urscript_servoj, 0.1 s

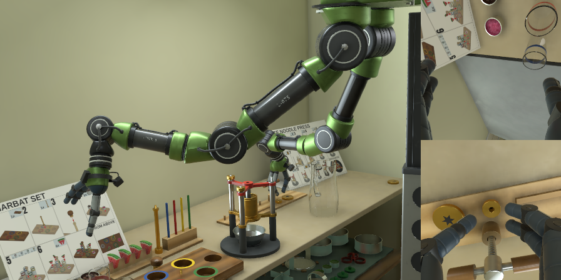R joints 26 19 68 -38 -85 -90, 503 -499 67, 1 3 -100, 40 92 4, 34, tips 0 -26 145, 12 25 147, -12 25 146. L joints 20 45 58 -27 -101 -46, 728 505 276, 47 14 -87, -80 49 -35, 126, tips 0 75 145, 12 -74 147, -12 -74 147. Torso joints 752. Base. Camera -213 1584 744, 44 -88 -20, -90 -43 -5
servoj([0.4612, 0.3303, 1.1812, -0.6624, -1.4887, -1.5748]) # right
rq_move(186) # right
set_thumb([0.000, -0.026, 0.145]) # right
set_index([0.012, 0.025, 0.147]) # right
set_middle([-0.012, 0.025, 0.146]) # right
servoj([0.3507, 0.7879, 1.0103, -0.4765, -1.7704, -0.8102]) # left
rq_move(0) # left
set_thumb([0.000, 0.075, 0.145]) # left
set_index([0.012, -0.074, 0.147]) # left
set_middle([-0.012, -0.074, 0.147]) # left
set_torso([0.752])
set_base([0.000, 0.000, 0.0000])

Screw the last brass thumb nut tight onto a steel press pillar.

servoj([0.4595, 0.3526, 1.0921, -0.6667, -1.4373, -1.5322]) # right
set_thumb([0.000, -0.027, 0.145]) # right
set_middle([-0.012, 0.026, 0.147]) # right
servoj([0.3504, 0.7882, 1.0094, -0.4766, -1.7701, -0.8098]) # left
set_base([0.000, 0.000, 0.0005])
